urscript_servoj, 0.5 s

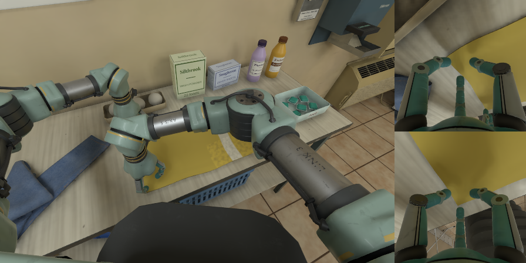R joints 81 -17 -102 84 -127 96 15, 347 194 896, 0 0 -100, -51 -86 1, 42, tips 0 -29 146, 25 15 147, -25 15 147. L joints 78 43 -90 80 -127 96 -54, 560 309 896, 0 0 -100, 48 -88 0, 42, tips 0 29 147, 25 -14 146, -25 -14 146. Torso joints 423. Base. Head 5 50. Camera 103 10 1454, 64 5 -77, 9 -100 0
servoj([1.4135, -0.3001, -1.7850, 1.4715, -2.2104, 1.6679, 0.2659]) # right
rq_move(179) # right
set_thumb([0.000, -0.029, 0.146]) # right
set_index([0.025, 0.015, 0.147]) # right
set_middle([-0.025, 0.015, 0.147]) # right
servoj([1.3553, 0.7581, -1.5685, 1.3905, -2.2093, 1.6785, -0.9391]) # left
rq_move(180) # left
set_thumb([0.000, 0.029, 0.147]) # left
set_index([0.025, -0.014, 0.146]) # left
set_middle([-0.025, -0.014, 0.146]) # left
set_torso([0.423])
set_base([0.000, 0.000, 0.0000])
set_head([0.0863, 0.8729])

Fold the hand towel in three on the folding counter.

servoj([1.4054, -0.3105, -1.7892, 1.4541, -2.2144, 1.6599, 0.2649]) # right
set_index([0.025, 0.014, 0.146]) # right
set_middle([-0.025, 0.014, 0.146]) # right
servoj([1.3494, 0.7581, -1.5680, 1.3918, -2.2111, 1.6723, -0.9358]) # left
set_base([0.000, 0.000, -0.0002])
